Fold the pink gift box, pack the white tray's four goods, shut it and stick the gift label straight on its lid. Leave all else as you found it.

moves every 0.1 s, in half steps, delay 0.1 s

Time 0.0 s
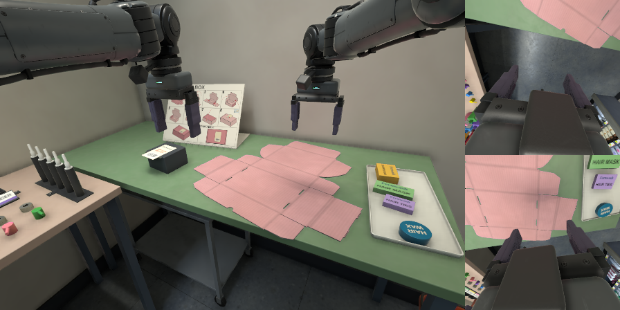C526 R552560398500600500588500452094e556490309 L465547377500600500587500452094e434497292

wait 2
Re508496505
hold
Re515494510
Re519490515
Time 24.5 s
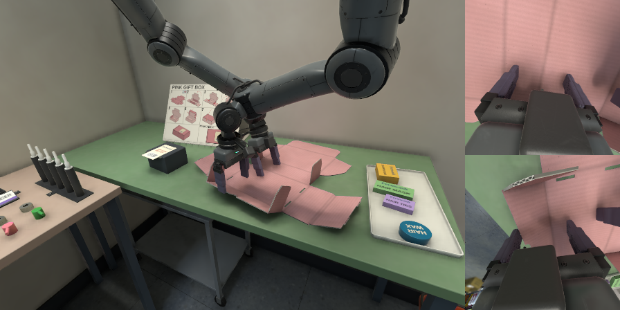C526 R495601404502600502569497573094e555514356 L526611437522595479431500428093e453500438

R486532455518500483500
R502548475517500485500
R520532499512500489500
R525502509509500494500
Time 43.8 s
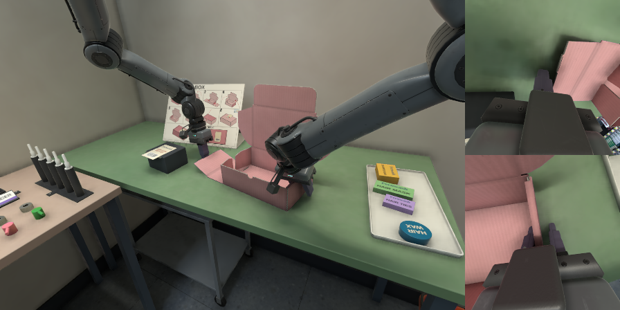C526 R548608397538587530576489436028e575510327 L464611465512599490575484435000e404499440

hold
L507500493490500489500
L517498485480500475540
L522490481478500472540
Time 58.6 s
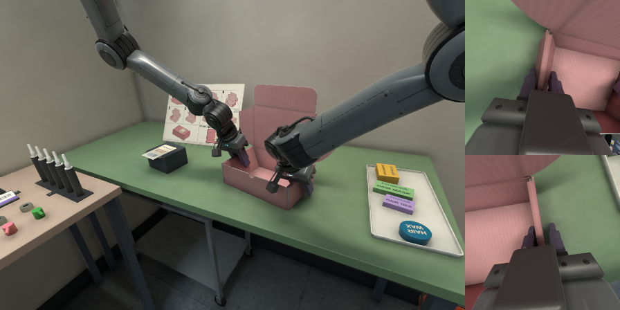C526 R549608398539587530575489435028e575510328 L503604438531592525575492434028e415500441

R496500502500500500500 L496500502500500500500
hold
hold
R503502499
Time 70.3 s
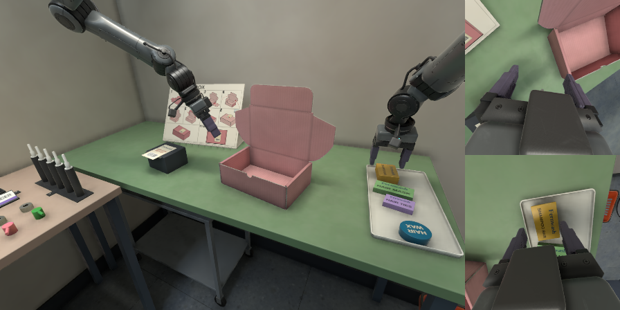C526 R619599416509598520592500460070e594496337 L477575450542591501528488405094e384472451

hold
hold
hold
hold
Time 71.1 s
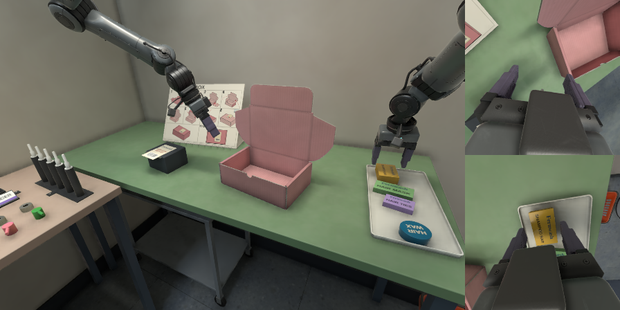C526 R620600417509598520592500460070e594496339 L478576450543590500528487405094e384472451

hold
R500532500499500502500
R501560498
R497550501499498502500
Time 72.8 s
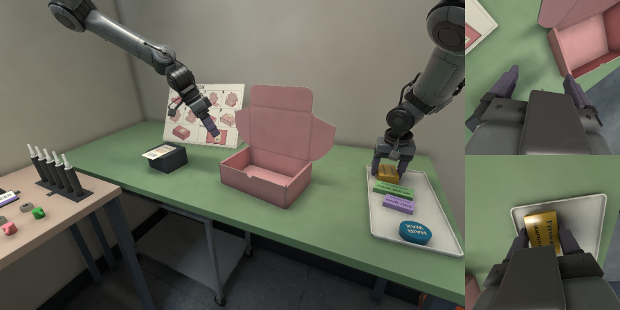C526 R620610416508598519592500461061e590498347 L478576450543590500528487405094e384472451

hold
R500500500500500500497
hold
R500500500500500500497
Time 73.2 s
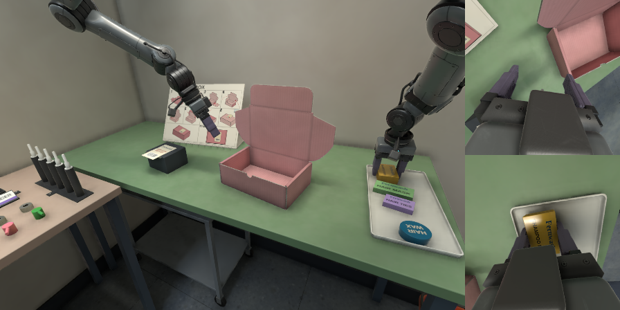C526 R620610416508598519592500461055e590498347 L478576450543590500528487405094e384472451

hold
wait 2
R495456497e525488461
R486418489500498500500e541478429 Le506494506
R465426466500494500500e533480415 L503500499
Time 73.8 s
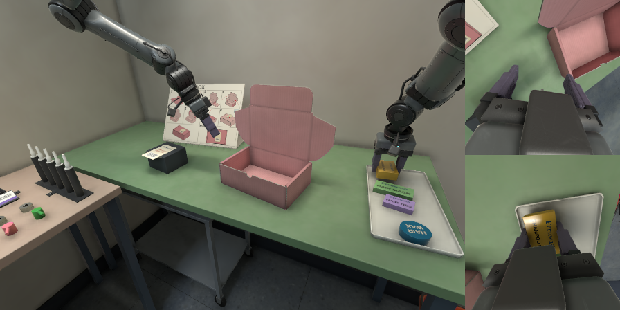C526 R619604416508598519592500461054e592497344 L477576450543591500528487405094e384472451

R435456446500490500500
R416474434500486500500
R416478434500486500500
R420480436500488500500
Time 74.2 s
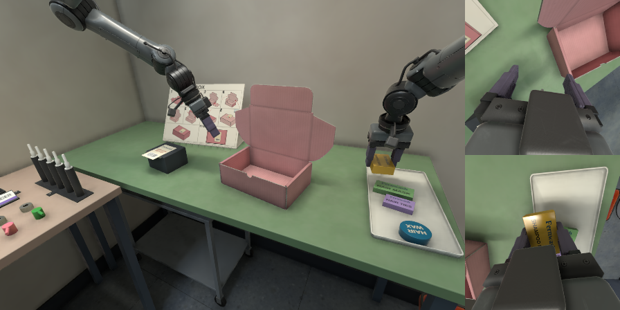C526 R605594405507598520595500469054e596494324 L478576450543590500528487405094e384471452

R418482435499486502500
R417482433499486502500
R418480435500486500500
R417482444500482500500
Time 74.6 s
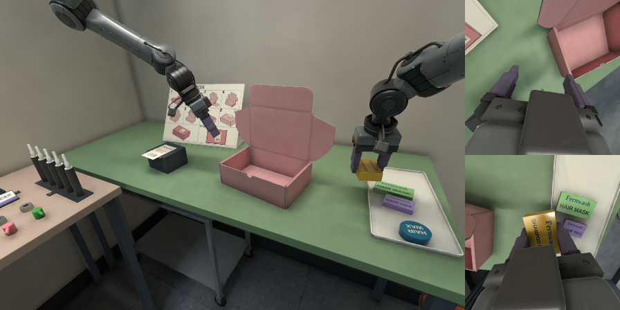C526 R586590390505598520598500478054e597490309 L478576450543590500528487405094e384471452

R417484459499478502500
R423490486499472502500
R433496512502466501500e495514518
R437498524502464501500
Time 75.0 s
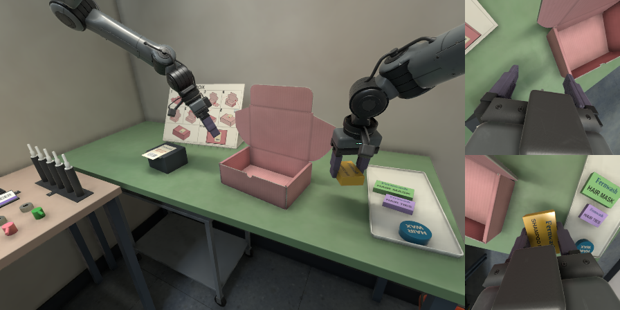C526 R568587384500598520600500497054e596488303 L478576450543590500528487405094e384471452

R441498526500464500500
R441498526500464500500
R441498526500464500500
R441498526500464500500
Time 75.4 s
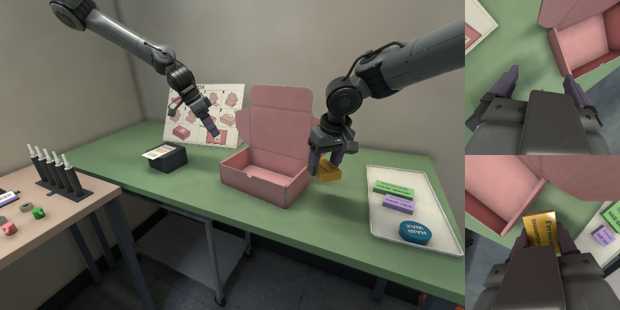C526 R555586390495598520597500525054e594493310 L478576450543590500528487405094e384471452

R441498526500464500500
R439498525500464500500
R439500525499464502500
R442498524500464500500
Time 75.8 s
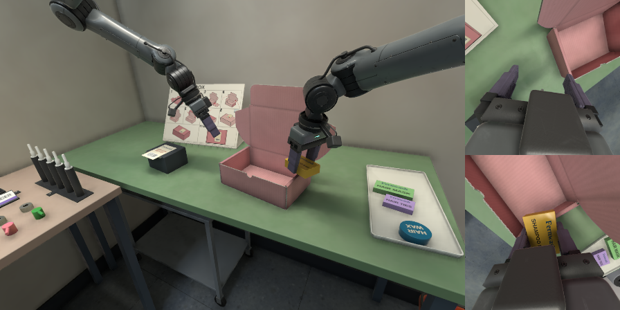C526 R542586396489598518586500551054e590499319 L478576450543590500528487405094e384471452

R442500524500464500500
R443516523500464500500
R447534523500468500500
R468564513500482500500
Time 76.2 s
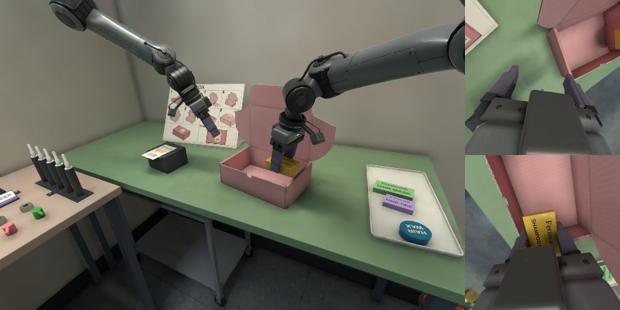C526 R529589402485598514568500573054e585504330 L478576450543590500528487405094e384471452

R491588503500494500500
R502582497
R503560499e487506513
R503540499
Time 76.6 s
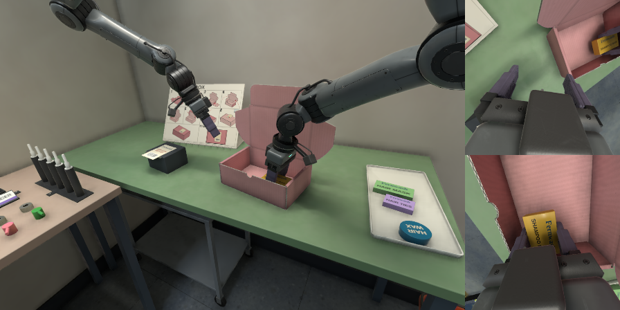C526 R526606403484598513564500577054e579507335 L478576450543590500528487405094e384471452

R502524501500500500510
R500512500
hold
hold
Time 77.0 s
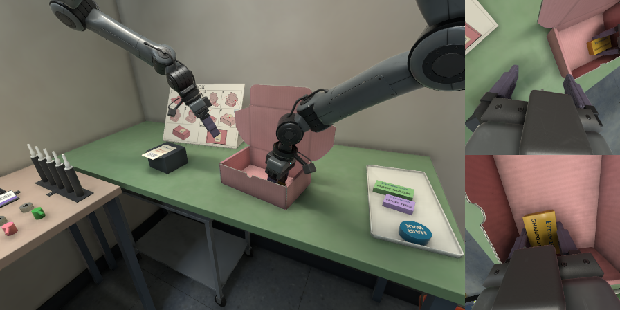C526 R526610403484598513564500577056e577508337 L478576450543590500528487405094e384471452

hold
hold
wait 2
R497454501
R497406501
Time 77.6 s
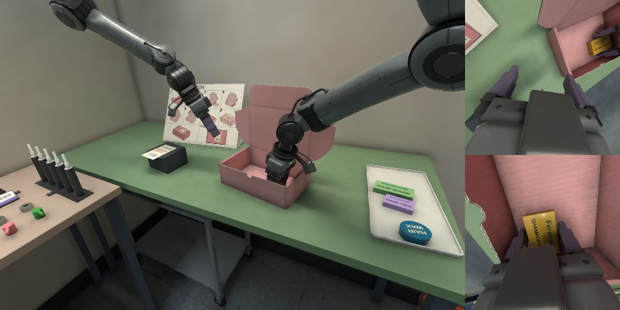C526 R526609403484598513564501577064e577508337 L478576450543590500528487405094e384471452

R503392499500502500500
R510402495500508500500
R533436478502520501500
R559472460502530501500
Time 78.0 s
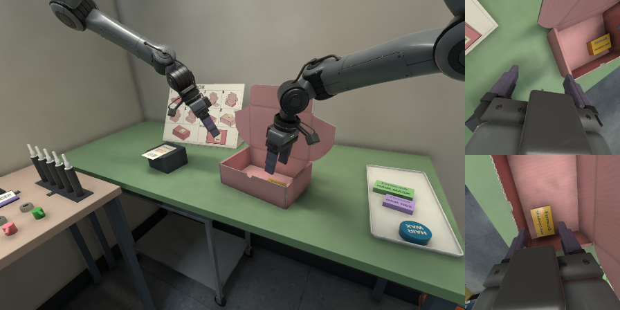C526 R528587403485598515568500573064e583505332 L478576451543590500528487405094e384471452

R573494449502536501500
R575500450504538500500e545454427
R574502452504538500500
R575502450503536502500
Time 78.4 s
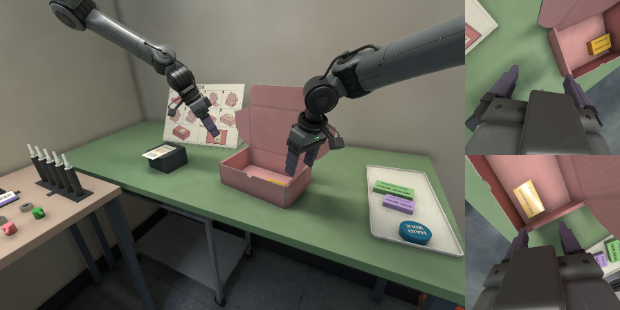C526 R543586392489597520585499552064e591497317 L478576450543590500528487405094e384471452

R573502449503536502500
R574502452503536499500
R574502452503536499500
R574504452504538500509
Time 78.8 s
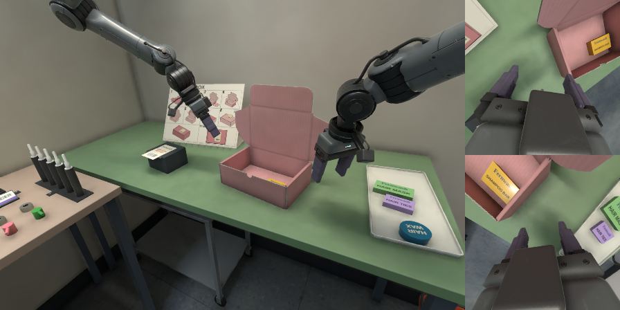C526 R560586380495597525596498526064e598486303 L478576450543590500528487405094e384471452

R575514450504538500500
R574522452504536500500
R574528452503536499500
R574530452502536501500
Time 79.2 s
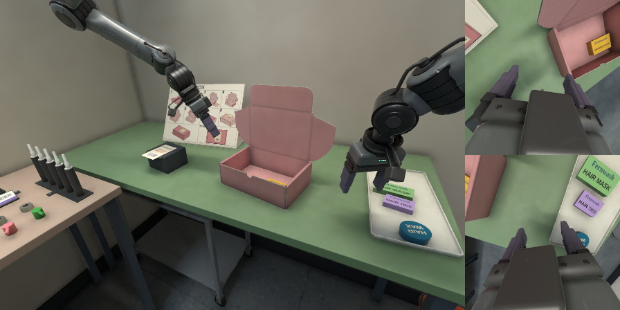C526 R576589369502596528600499498073e601476294 L478576450543590500528487405094e384471452

R574530452503536502500
R572530451504538500500
R573532449503538499500
R568530453503534499500
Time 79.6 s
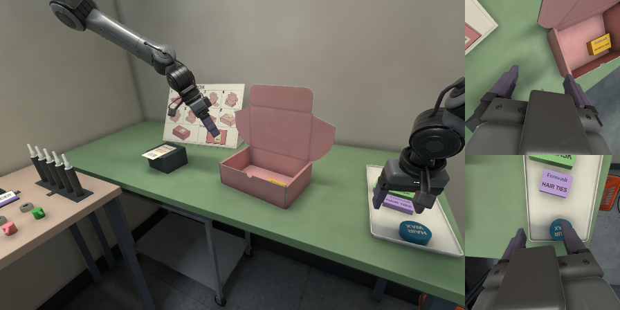C526 R592596358509595529595500469073e601472290 L478576450543590500528487405094e384471452

R542516472503520499500
R513504491
hold
hold
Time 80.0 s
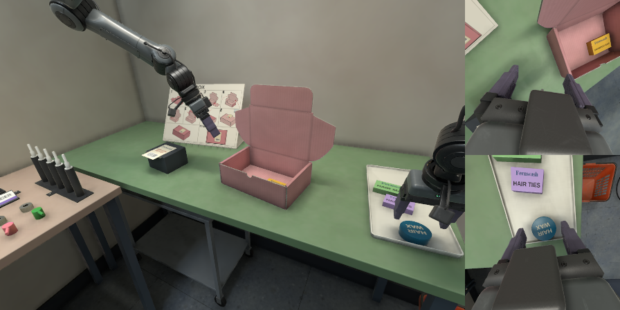C526 R600599353513595529591500458073e601471289 L478576450543590500528487405094e384471452

hold
hold
hold
R499500502
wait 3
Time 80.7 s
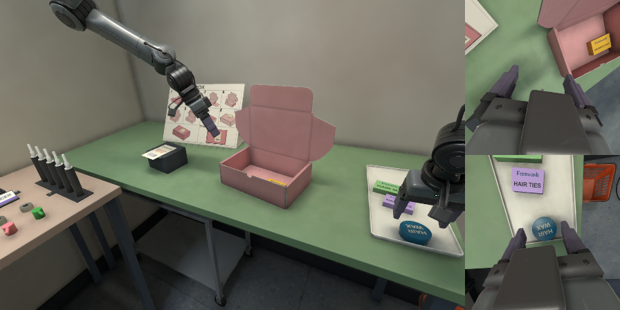C526 R599599353513595529591500458073e601471289 L478576450543590500528487405094e384471452

R498532499
R497560501e477550514
R494552501
R500528500
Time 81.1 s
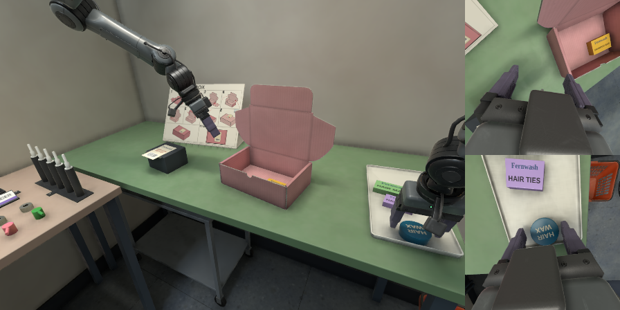C526 R599608353513595529591500458073e598477290 L478576450543591500528487405094e384471452

R502512497
hold
hold
R500500500500500500497
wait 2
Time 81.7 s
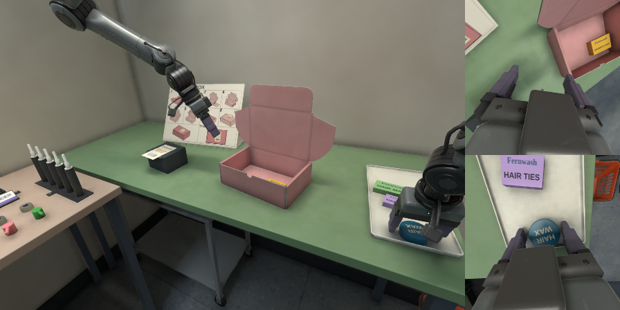C526 R599610353513595529591500458073e596480291 L478576450543590500528487405094e384471452

hold
R500500500500500500497
hold
R500500500500500500497
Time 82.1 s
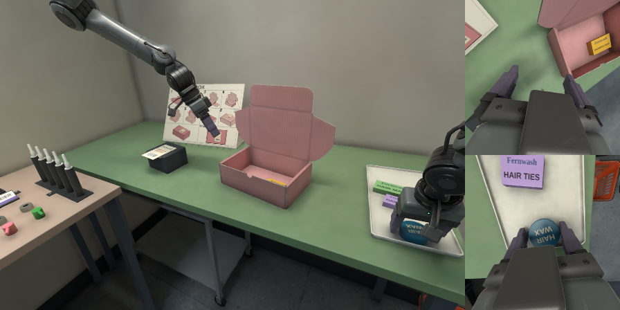C526 R599610353513595529591500458067e596480291 L478576450543590500528487405094e384471452

hold
R500500500500500500497
hold
R500500500500500500497
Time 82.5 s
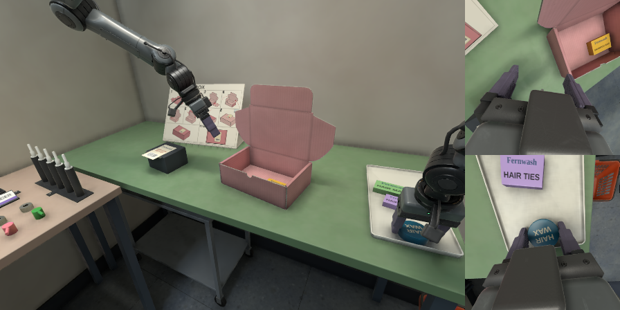C526 R599610353513595529591500458061e596480291 L478576450543590500528487405094e384471452

hold
R500500500500500500497
hold
R500500500500500500497
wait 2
R498456503
R489416510500502500500
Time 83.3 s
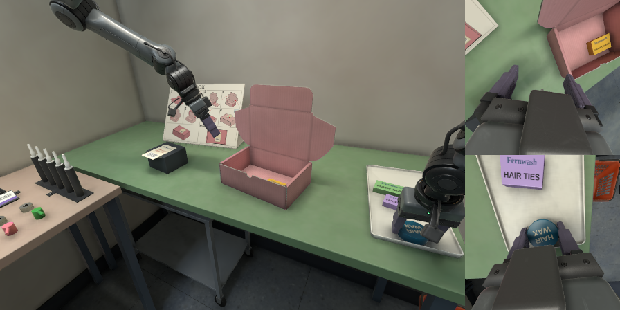C526 R599610353513595529591500458058e596480291 L478576450543590500528487405094e384471452

R471422531500504500500
R443448556499506502500
R428464568499508502500
R431470570500510500500
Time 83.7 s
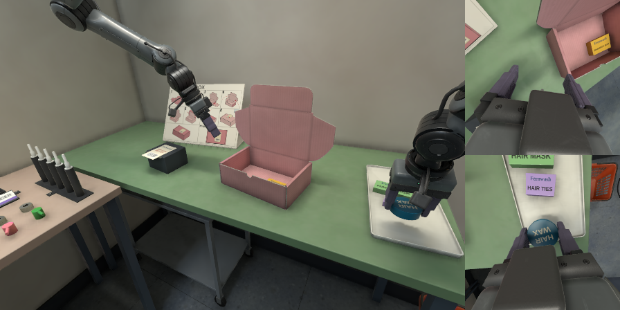C526 R592595360514595528589500455058e601472290 L478576450543590500528487405094e384471452

R431472570501510498500
R427474569500508500500
R427478569500508500500e472556532
R429484571500508500500
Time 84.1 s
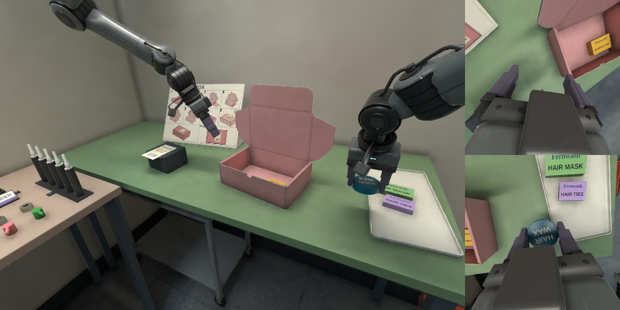C526 R577588375516595527586500449058e596483293 L478576450543590500528487405094e384471452

R427492572500508500500
R426498571500508500500
R426498571500508500500
R429496571502510501500
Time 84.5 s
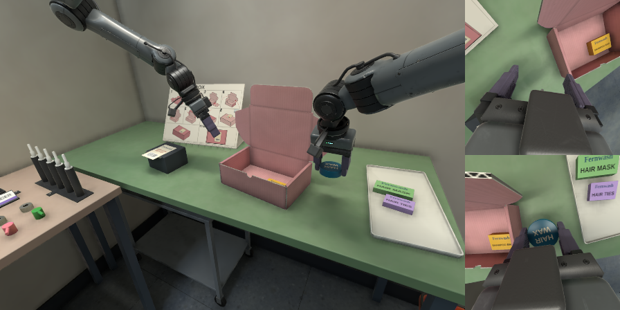C526 R561586392518595526583500444058e586497303 L478576450543590500528487405094e384471452

R429496571502510501500
R427502569500508500500e457540577
R433516567500506500500e461532582
R447534556500506500500e464524574
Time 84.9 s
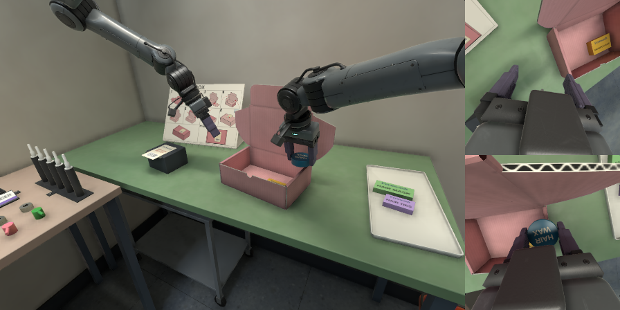C526 R545586408519595525578500438058e576508318 L478576450543590500528487405094e384471452

R471566534500504500500
R493588515
R503580502
R503558499
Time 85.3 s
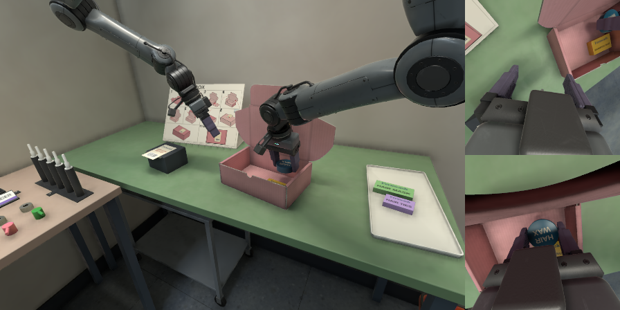C526 R538600417520595524576500436058e570512332 L478576450543590500528487405094e384471452

R501540498
R501526498500500500510
R501512498
hold
